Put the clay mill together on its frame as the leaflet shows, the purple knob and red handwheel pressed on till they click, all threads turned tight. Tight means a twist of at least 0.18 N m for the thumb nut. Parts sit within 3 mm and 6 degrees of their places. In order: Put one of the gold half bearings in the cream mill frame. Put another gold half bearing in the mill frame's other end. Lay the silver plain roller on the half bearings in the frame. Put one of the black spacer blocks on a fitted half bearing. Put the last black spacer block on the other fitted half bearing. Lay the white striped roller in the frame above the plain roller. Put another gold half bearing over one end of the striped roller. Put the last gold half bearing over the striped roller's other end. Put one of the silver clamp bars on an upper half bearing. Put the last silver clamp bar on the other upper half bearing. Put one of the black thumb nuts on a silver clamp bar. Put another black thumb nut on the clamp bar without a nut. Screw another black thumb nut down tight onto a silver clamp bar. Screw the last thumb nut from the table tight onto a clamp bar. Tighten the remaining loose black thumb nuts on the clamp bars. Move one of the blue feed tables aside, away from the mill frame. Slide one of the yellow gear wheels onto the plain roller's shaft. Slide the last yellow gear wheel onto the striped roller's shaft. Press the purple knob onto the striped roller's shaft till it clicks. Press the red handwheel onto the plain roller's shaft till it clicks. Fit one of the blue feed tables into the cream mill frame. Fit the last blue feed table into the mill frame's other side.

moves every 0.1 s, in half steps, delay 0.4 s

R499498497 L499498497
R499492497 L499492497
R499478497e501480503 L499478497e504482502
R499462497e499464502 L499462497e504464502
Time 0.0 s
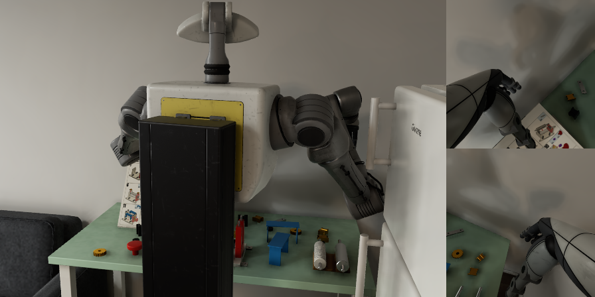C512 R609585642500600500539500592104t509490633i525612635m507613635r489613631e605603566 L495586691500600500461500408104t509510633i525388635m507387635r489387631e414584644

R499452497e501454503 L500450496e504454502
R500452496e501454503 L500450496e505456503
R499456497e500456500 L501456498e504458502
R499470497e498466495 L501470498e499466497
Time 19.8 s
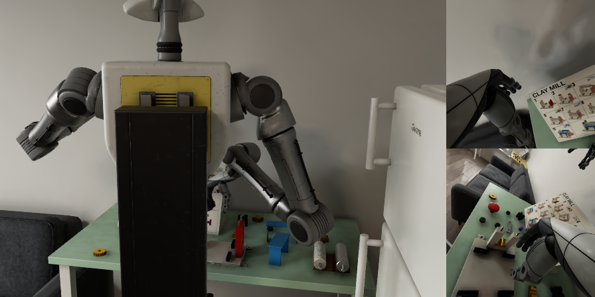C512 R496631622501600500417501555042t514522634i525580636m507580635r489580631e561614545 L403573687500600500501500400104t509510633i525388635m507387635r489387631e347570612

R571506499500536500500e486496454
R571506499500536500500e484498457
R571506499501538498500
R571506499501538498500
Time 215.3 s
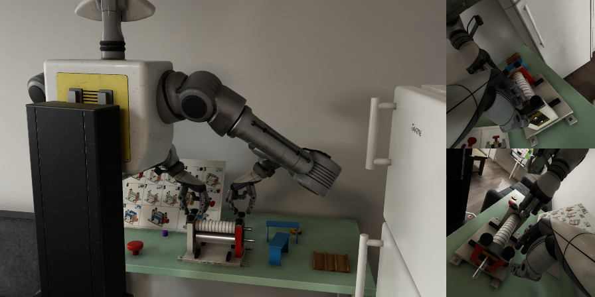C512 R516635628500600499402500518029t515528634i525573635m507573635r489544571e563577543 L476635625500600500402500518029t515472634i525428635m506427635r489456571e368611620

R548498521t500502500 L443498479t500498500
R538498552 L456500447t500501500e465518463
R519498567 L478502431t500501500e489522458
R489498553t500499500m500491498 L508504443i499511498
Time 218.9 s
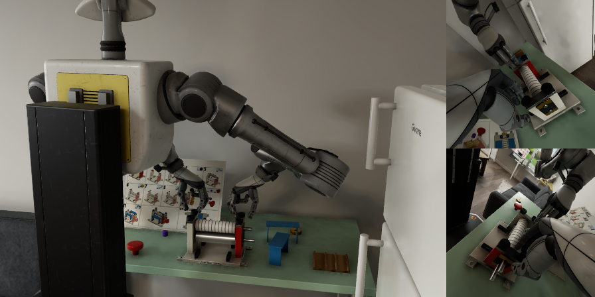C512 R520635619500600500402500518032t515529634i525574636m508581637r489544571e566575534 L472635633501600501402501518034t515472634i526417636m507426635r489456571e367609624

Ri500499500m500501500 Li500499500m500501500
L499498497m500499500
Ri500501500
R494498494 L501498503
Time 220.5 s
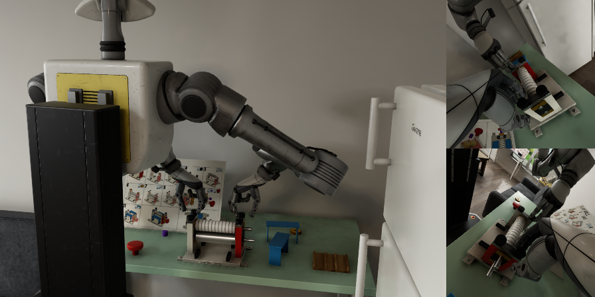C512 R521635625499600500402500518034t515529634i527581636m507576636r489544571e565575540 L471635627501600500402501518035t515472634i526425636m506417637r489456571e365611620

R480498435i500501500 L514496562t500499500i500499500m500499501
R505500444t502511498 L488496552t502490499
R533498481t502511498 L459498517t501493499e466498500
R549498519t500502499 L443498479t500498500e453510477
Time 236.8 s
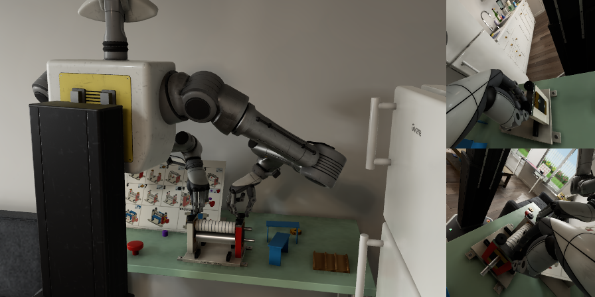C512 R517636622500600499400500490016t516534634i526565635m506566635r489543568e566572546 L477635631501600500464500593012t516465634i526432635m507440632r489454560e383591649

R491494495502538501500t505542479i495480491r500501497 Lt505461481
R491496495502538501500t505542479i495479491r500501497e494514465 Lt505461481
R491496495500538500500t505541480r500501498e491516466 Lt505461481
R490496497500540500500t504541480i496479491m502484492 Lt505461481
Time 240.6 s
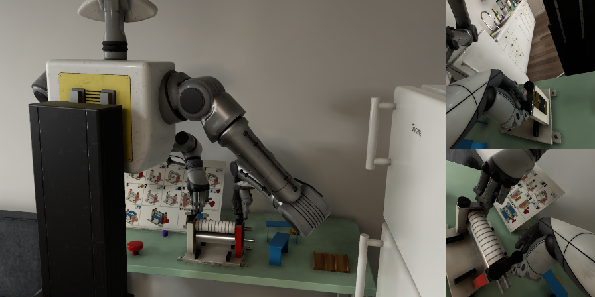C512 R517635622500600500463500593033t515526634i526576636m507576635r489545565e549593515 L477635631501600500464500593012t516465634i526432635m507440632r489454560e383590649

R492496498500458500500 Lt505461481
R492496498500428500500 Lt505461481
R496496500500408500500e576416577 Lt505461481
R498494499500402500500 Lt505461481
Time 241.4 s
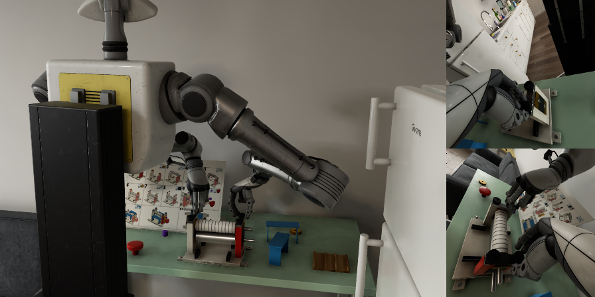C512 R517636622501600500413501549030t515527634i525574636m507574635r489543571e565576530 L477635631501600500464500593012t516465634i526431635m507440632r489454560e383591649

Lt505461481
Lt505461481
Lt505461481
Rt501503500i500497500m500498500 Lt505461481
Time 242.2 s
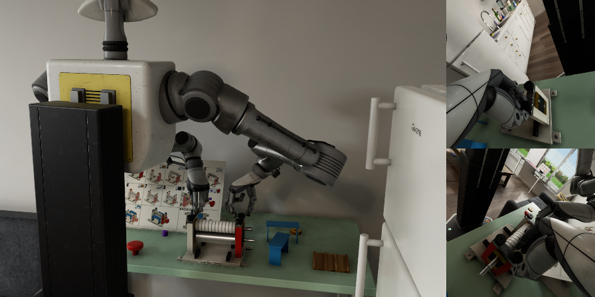C512 R517635622500600500400500491029t515528634i525573636m507573635r489543571e567571546 L477635631501600500464500593012t516465634i526432635m507440632r489454560e383590649

Rt501507498i500496499m500499499 Lt505461481
Rt503524492i498488496m499492495r500500498 Lt505461481
R496498495t505539483i497481492m499485491r500500497 Lt505461481
Rt506544478i496477490m499481490r500500497 Lt505461481
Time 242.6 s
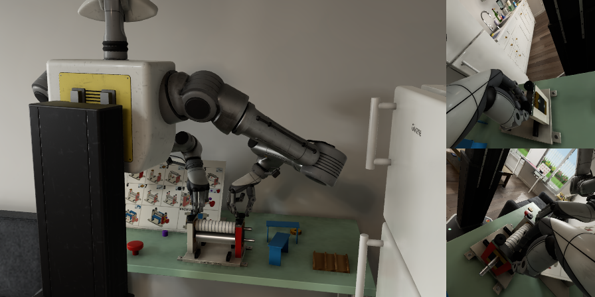C512 R516635622500600500400500491019t515530635i526567636m507565636r489543571e567571546 L477635631501600500464500593012t516465634i526432635m507440632r489454560e383590649

Rt506543479m499482491r500500497 Lt505461481
R494496494500506500500t505542479r500500497 Lt505461481
R494496494500520500500t505542479r500500497 Lt505461481
R494496494500532500500t505542479r500501497 Lt505461481
R494496494501538498500t505542479r500501497 Lt505461481
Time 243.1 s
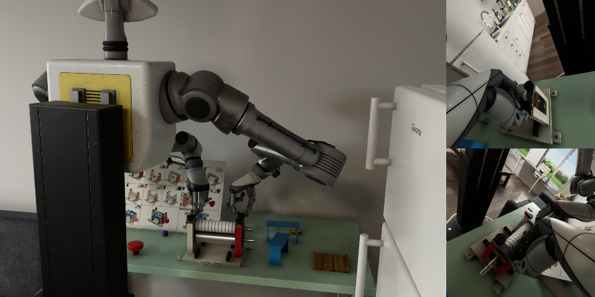C512 R517635623500600500400500491015t516534634i526566636m507564634r489543568e567571546 L477635631501600500464500593012t516464634i526431635m507440632r489454560e383590649

R494496494501540498500t505542479r500501497 Lt505461481
R494496494500538500500t505542479 Lt505461481
R494496494500538500500t505542480m501484492r500501498 Lt505461481
R492496494500540500500t505541480 Lt505461481
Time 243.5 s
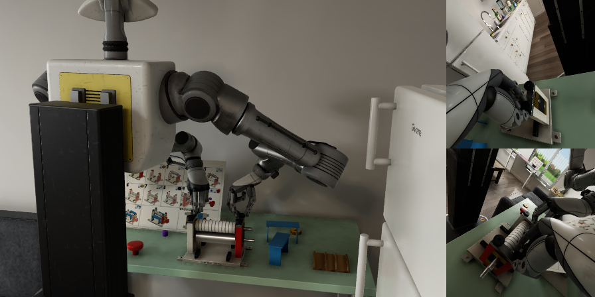C512 R517635623499600500400499504014t516534634i526566636m505563634r489544565e567571543 L477635631501600500464500593012t516465634i526432635m507440632r489454560e383590649

R492496494500540500500t505541480r500502499 Lt505461481
R492498494500538500500t504540481i495479491 Lt505461481
R492498494501538498500t504539482m498484492 Lt505461481
R490496493501538498500t504539482 Lt505461481
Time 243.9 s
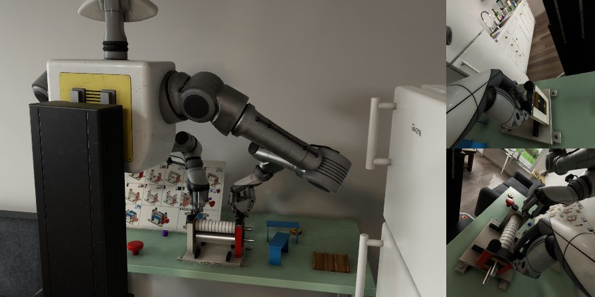C512 R517635623500600500406500535015t516534634i526566636m507564635r489545561e567573533 L477635631501600500464500593012t516465634i526431635m507440632r489454560e383590649

R492496494500538500500t504539482 Lt505461481
R492498494500540500500t504540481 Lt505461481
R492498494500540500500t504540481i498477491m499483491 Lt505461481
R491498495498538499500t504540481 Lt505461481
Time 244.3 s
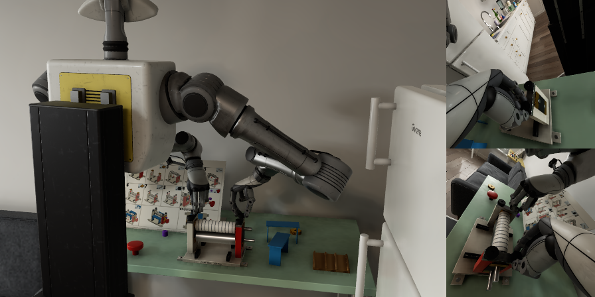C512 R517635623500600500418500558015t516534634i524566636m508564635r489547560e565576527 L477635631501600500464500593012t516465634i526432635m507440632r489454560e383590649

R491498495498538499500t504540481 Lt505461481
R489498494500540500500t504540481i498478491 Lt505461481
R490498493500534500500t504539482m497484492 Lt505461481
R489498494500518500500t504539482i497479491 Lt505461481
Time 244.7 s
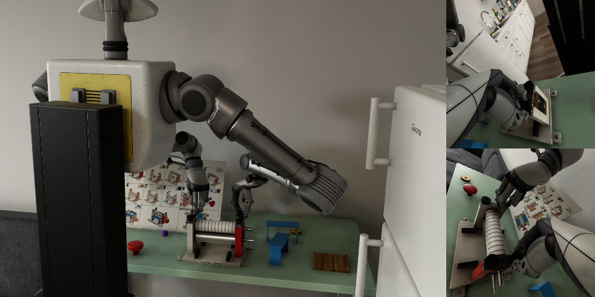C512 R517635623499600500438499578015t516534634i524566636m507564635r489547560e560582520 L477635631501600500464500593012t516465634i526432635m507440632r489454560e383590649

R489498494t504538483i496480492 Lt505461481
Rt504537483 Lt505461481
Rt503537483 Lt505461481
R495496497t503537484m500486493 Lt505461481
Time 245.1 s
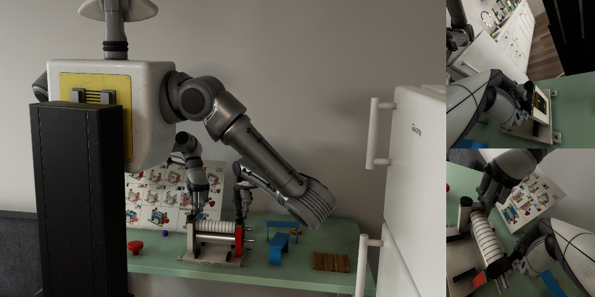C512 R517635623499600500461500592015t516534634i527566636m508564635r489547560e552590515 L477635631501600500464500593012t516465634i526432635m507440632r489454560e383590649

Rt503537484 Lt505461481
Rt503537483 Lt505461481
Rt503537483i494479491 Lt505461481
R495496497t503537483m501487493 Lt505461481
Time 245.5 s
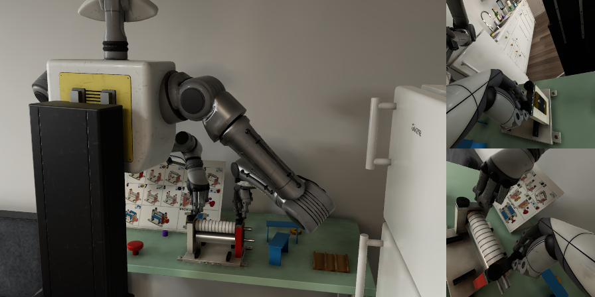C512 R517635623499600500464500593014t516534634i527566636m505563634r489547560e551591515 L477635631501600500464500593012t516465634i526432635m507440632r489454560e383590649

Rt503537483 Lt505461481
Rt503536484 Lt505461481
Rt503536484 Lt505461481
Rt503535485i497479491 Lt505461481
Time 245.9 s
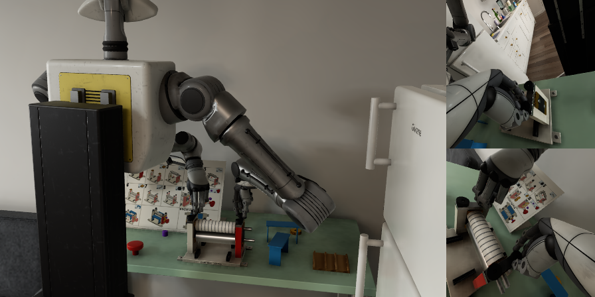C512 R518635623499600500463500593014t516534634i526566636m505562634r489547560e552590515 L477635631501600500464500593012t516465634i526432635m507440632r489454560e383590649

Rt501518494i498490496m500494497 Lt505461481
Rt500499500i499500500m499500500 Lt505461481
Ri499501500m500501500 Lt505461481
Lt505461481
Rt500500499i499500500m500501500 Lt505461481
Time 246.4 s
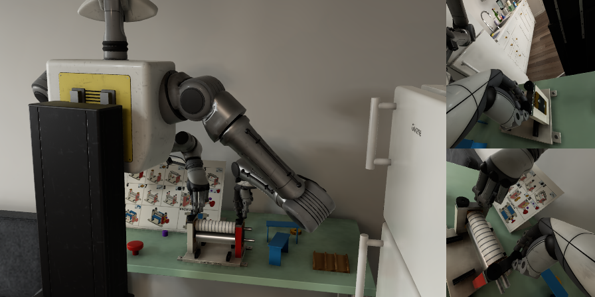C512 R518635623499600500463500593014t516534634i526566636m507563634r489547560e552590515 L477635631501600500464500593012t516465634i526432635m507440632r489454560e383590649

Rt500499500i499501500m500501500 Lt505461481
Rt499496500i499505500m500505500r500499501 Lt505461481
Rt499494500i500507499m500509500r500498505 Lt505461481
Rt499497500i500505499m500507500r500497507 Lt505461481
Ri501501500r500498507 Lt505461481
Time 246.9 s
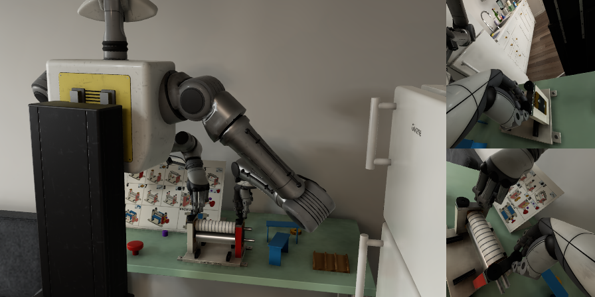C512 R517635623499600500463500593020t515531634i525569636m506566635r489547560e552590515 L477635631501600500464500593012t516465634i526432635m507440632r489454560e383590649

Rt500501500r500499505 Lt505461481
Ri500499500r500500503 Lt505461481
R493496496501490498500r500500502 Lt505461481
R488496496501476498500 Lt505461481
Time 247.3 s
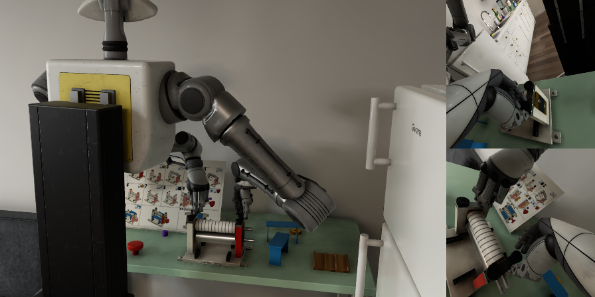C512 R518635623499600500463500593032t515527634i525575635m506574635r489544567e552590515 L477635631501600500464500593012t516465634i526432635m507440632r489454560e383590649

R488498496498448499500 Lt505461481
R490498497500420500500e576416566 Lt505461481
R496496498500404500500e568414584 Lt505461480
R496494498499400502500 Lt505461481
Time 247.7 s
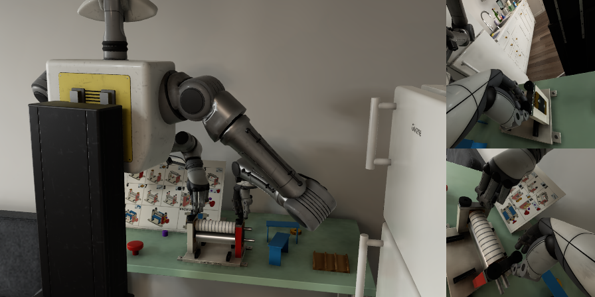C512 R517635622500600500459500591030t515527634i525574635m506574635r489544571e552590516 L477635631501600500464500593012t516465634i526432635m507440632r489454560e383590649

R496492500499398502500 Lt505461481
R494492499499396502500e506480608 Lt505461481
R492492498499420502500e496494584 Lt505461481
R494492499499462502500 Lt505461481
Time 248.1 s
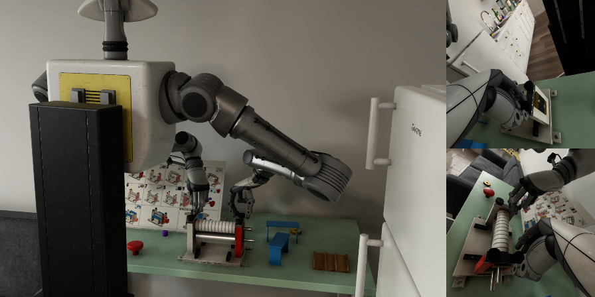C512 R517636622501600500410501544030t515527634i525574635m506574635r489544571e567572532 L477635631501600500464500593012t516465634i526432635m507440632r489454560e383590649

R495496497497490501500 Lt505461480
Lt505461480
Lt505461481
R495496497t501504500i500497500m500497500 Lt505461481
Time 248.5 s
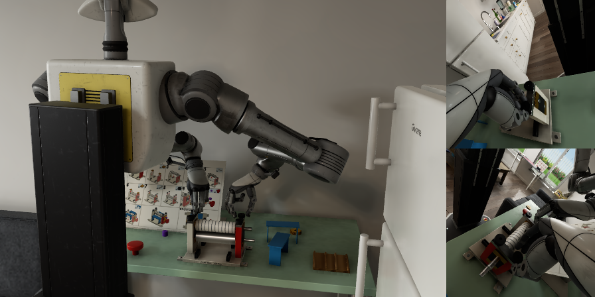C512 R517635622500600501400500492030t515527634i525574635m506574635r489544571e568569545 L477635631501600500464500593012t516464634i526431635m507440632r489454560e383590649

Rt501507500i500493500m500494500 Lt505461481
Rt502509500i500490500m500491500 Lt505461480
Rt500499500i500495500m500490500 Lt505461480
Ri500498500m500496500 Lt505461481
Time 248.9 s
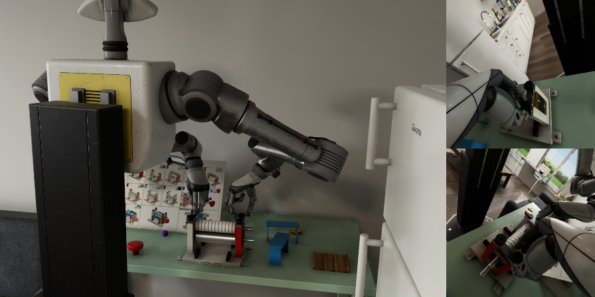C512 R517635622500600499400499491029t515528634i525573635m506573635r489544571e568569547 L477635631501600500464500593012t516465634i526432635m507440632r489454560e383590649

Rt501513496i499495498m500498498 Lt505461481
Rt503530490i498489496m500492495r500500497 Lt505461481
Rt504534488i498486495m499488494 Lt505461480
Rt503531488r500500497 Lt505461481
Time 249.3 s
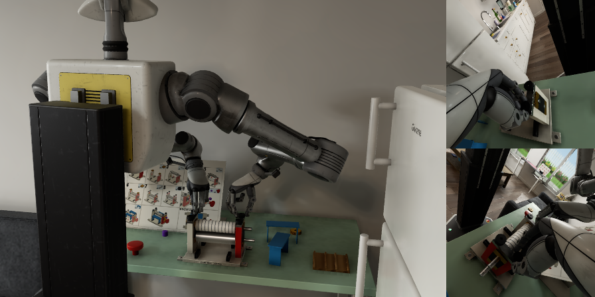C512 R516635622499600499400499491020t515529635i526566636m507566636r489544571e568568547 L477635631501600500464500593012t516465634i526432635m507440632r489454560e383590649

Rt504534486i497484494m499485493r500500497 Lt505461481
R492496498501510498500t504538483i496482493m500484492r500500497 Lt505461481
R493496496501524498500t505541480i496480491m500483491r500500497 Lt505461480
R493496496500534500500t505541480i496479491r500501497 Lt505461481
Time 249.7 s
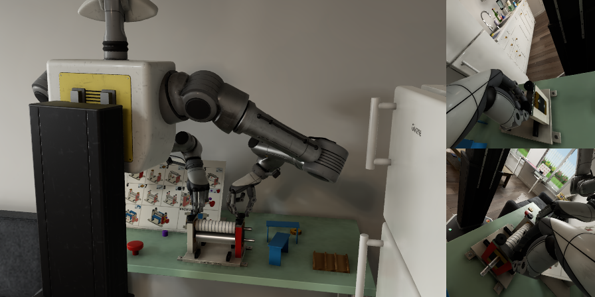C512 R517636622500600499400500491016t516533634i526565635m506566635r489544568e568569547 L477635631501600500464500593012t516465634i526432635m507440632r489454560e383590649

R493496496500538500500t505540480r500501497 Lt505461481
R493496496500540500500t505540480r500501497 Lt505461481
R492496498500540500500t505540480r500501498 Lt505461481
R492496498501538498500t504540480 Lt505461480
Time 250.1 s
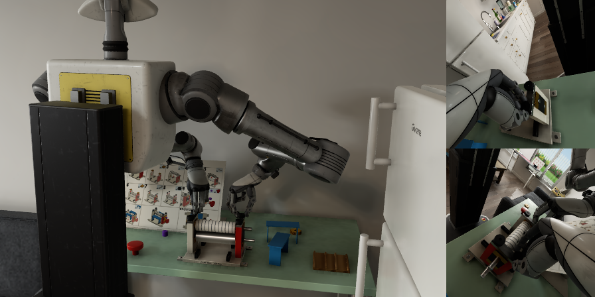C512 R517635622500600500400500502015t516534634i526565635m505565634r489544564e568569545 L477635631501600500464500593012t516465634i526432635m507440632r489454560e383590649

R492496498503538499500t504540480r500502499 Lt505461480
R492496498503540499500t504540481 Lt505461481
R492496498500540500500t504540481 Lt505461481
R492496498500538500500t504540481 Lt505461481
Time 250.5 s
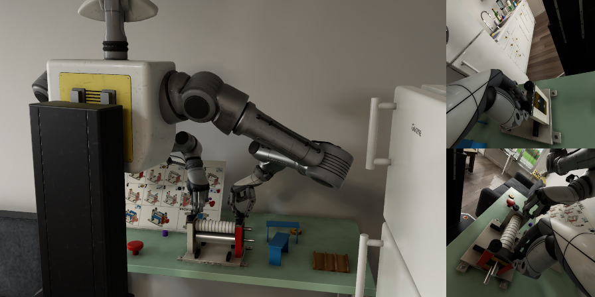C512 R517636622500600499406500534015t516534634i525565635m505565634r489545561e568570535 L477635631501600500464500593012t516465634i526432635m507440632r489454560e383590649

R492496498501538498500t504540481 Lt505461480
R492496498501538498500t504540481 Lt505461480
R492496498500538500500t504540481 Lt505461481
R492496498500540500500t503540481 Lt505461481
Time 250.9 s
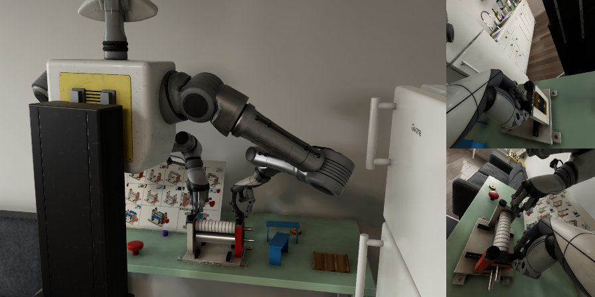C512 R517635622499600499418500557015t516534634i525565635m505565634r489547560e567572529 L477635631501600500464500593012t516465634i526432635m507440632r489454560e383590649

R492496498501540498500t503540481 Lt505461481
R492496498501538498500t503540481 Lt505461480
R492496498501538498500t503540481 Lt505461480
R494496499501530498500t503540481 Lt505461481
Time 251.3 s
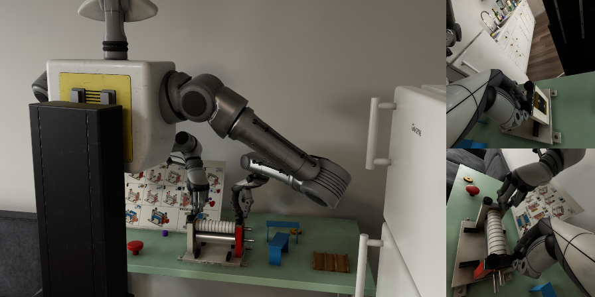C512 R517635622499600499440500580015t516534634i525565635m505565634r489547560e562580521 L477635631501600500464500593012t516465634i526432635m507440632r489454560e383590649

Rt503540481 Lt505461481
R494496499500504500500t503540481 Lt505461480
Rt502540481 Lt505461480
Rt502540481 L495498497500500500500t505461481
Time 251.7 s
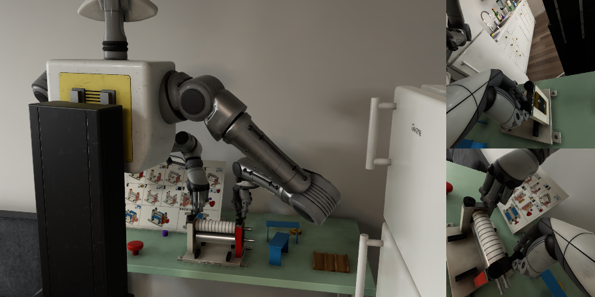C512 R517635622499600500460500592014t516534634i525565635m505565634r489547560e556586517 L477635631501600500464500593012t516465634i526432635m507440632r489454560e383590649

Rt502540481 Lt505461481
Rt502539481 Lt505461481
Rt502539481m501483491 Lt505461480
Rt502539481 Lt505461480
Rt502539481 L496498498500500500500t505461480
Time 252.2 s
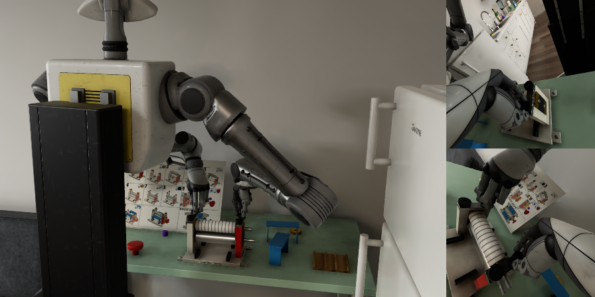C512 R517635622499600500463500593014t516534634i525565635m505565634r489547560e554588516 L477635631501600500465501593012t516464634i526431635m507440632r489454560e383590649

Rt502539481 Lt505461480
Rt501539481 Lt505462481
Rt501539481 Lt505462481i496523491
Rt501539481 L496498498500500500500t505462481
Rt501539481 Lt505462481
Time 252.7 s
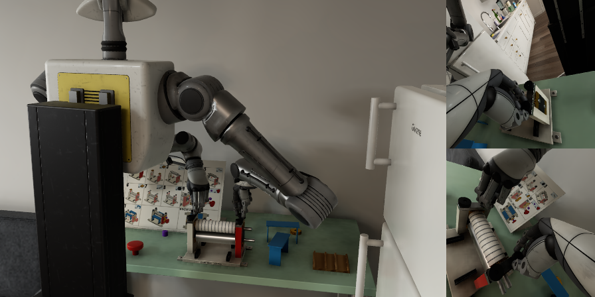C512 R517635622500600500463500593014t516534634i525565635m505565634r489547560e554588516 L477635631502600500465501594012t516464633i526431636m507440632r489454560e384590649

Rt501539481 Lt505462481
Rt501539481 Lt505462481
Rt500531488i497484494m501487494 Lt503471488i497517494m499508496
Rt500511497i499494498m501495498 Lt501490497i499506499m499503499
Rt500499500i500501500m499500500 Lt500501500i500499500m500499500
Rm499501500
Ri500501500 Lm501498500
Rt500500499i500501500m500501500 Lt500500499i500499500
Rt500498500i500503500m500503500 Lt500502499i500497499m500496500
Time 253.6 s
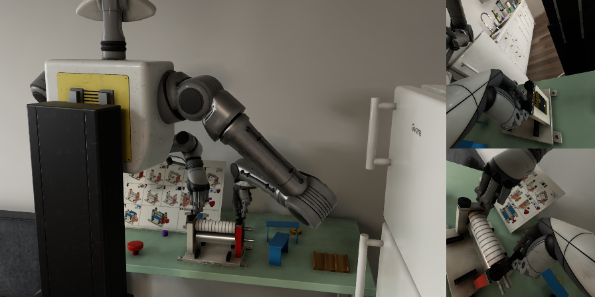C512 R517635622500600500463500593016t516533634i526565635m505566635r489547560e554588516 L477635631502600499465501594013t516465634i526430636m507441632r489454560e384590649

Rt499494500i500507500m501508500r500498503 Lt499507500i499494500m500489502r500501503
Rt499495500m502508500r500497507 Li499495500m500486503r500502506
Rt500498500m502504500r500497507 Lt499504501i500499500m500491502r500503507
Rm501500500r500499506 Lt500501501i500502500r500501506
Rt500501500r500500504 Li500503500m499500501r500500505
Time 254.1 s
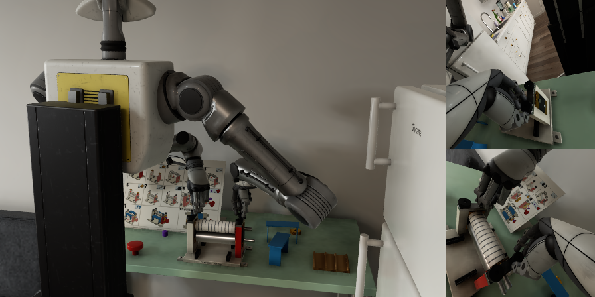C512 R516635622499600500463500593022t515530634i526569635m504569635r489547560e554588516 L477635631502600500465501594019t516468633i526427635m507437632r489454560e384590649

R498498499500498500500r500500503 Lr500500503
R498498499501486498500
R496498498501466498500
R496498498500436500500
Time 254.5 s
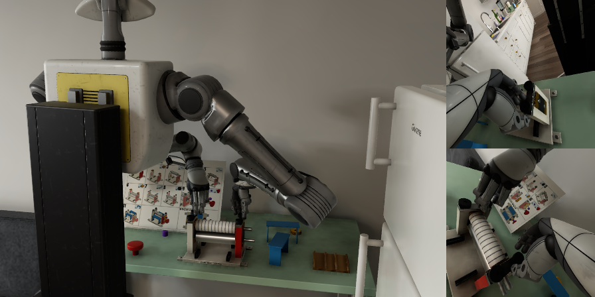C512 R516635622499600500463500593031t515527634i526574635m506575635r489544568e554588516 L477635631502600500465501594032t515473634i526424635m507426634r489457568e384590649

R500498500499412502500e573408576
R502496501499402502500
R500496500499400502500
R498494499499398502500e513470602
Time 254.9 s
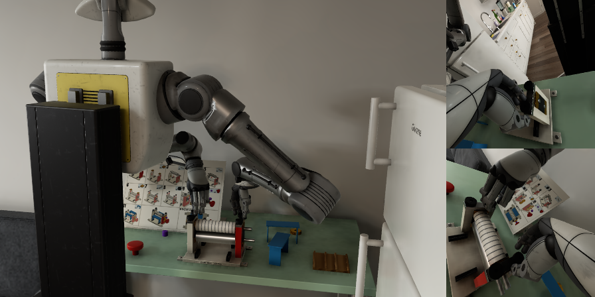C512 R516635622500600500452500588031t515527634i526574635m506574635r489544571e557584518 L477635631502600500465501594030t515473634i526426635m506426635r489457571e384590649

R494492499499402502500
R494494499499436502500
hold
hold
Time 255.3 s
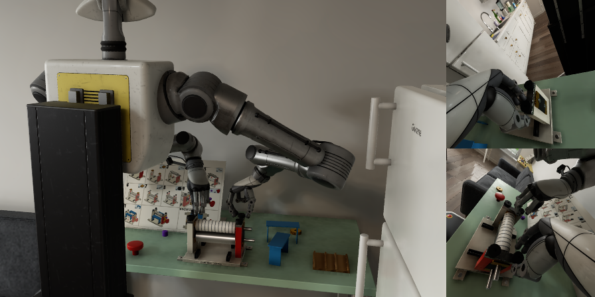C512 R517636622501600500407501537031t515527634i526574635m506574635r489544571e570568535 L477635631501600500465501594030t515473634i526426635m506426635r489457571e384590649

R499496497498500499500
hold
R496498500
hold
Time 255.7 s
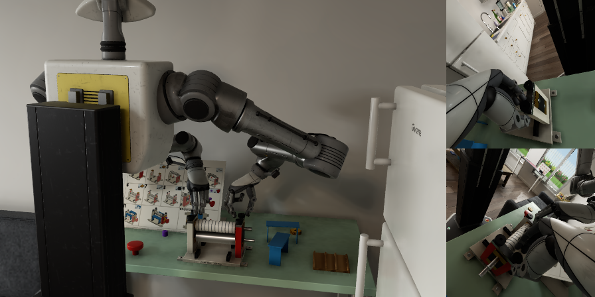C512 R516635622500600501400500491031t515527634i526574635m506574635r489544571e569566547 L477635631502600500465501594030t515473634i526426635m506426635r489457571e384590649

R497500501 L497500501502498501500
L499500502501498503500
R498500499
hold
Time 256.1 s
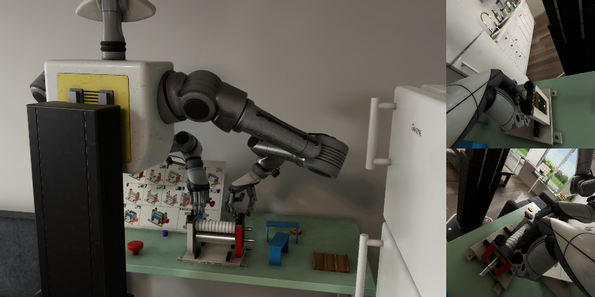C512 R516635622500600500400500491031t515527634i526574635m506574635r489544571e569566548 L477635631502600500465501594030t515473634i526426635m506426635r489457571e384590649

hold
hold
R496498498t500503500i500497500m501498500
Rt501506500i500493500m501494500
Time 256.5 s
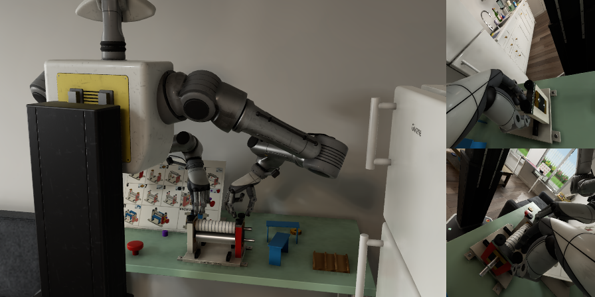C512 R517636622500600500400500491031t515527634i526574635m506574635r489544571e569566548 L477635631500600500464500593030t515473634i526426635m506426635r489457571e385590649

Rt501509500i500490500m500491500
Rt500499500i500495500m500490500
Ri500497500m500496500
Rt501508498i499495499m500498499
Rt503526492i498488495m499491495r500500498
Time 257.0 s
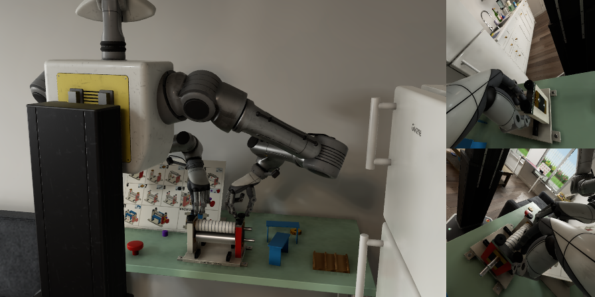C512 R517636622500600500400500491021t515531634i526567636m507568635r489544571e569566548 L477635631500600500464500593030t515473634i526426635m506426635r489457571e385590649

Rt505539484i496481492m499484491r500500497
Rt505542480i496478490m499482490r500500497
Rt505541481r500500497
R496496495500508500500t505541481r500500497
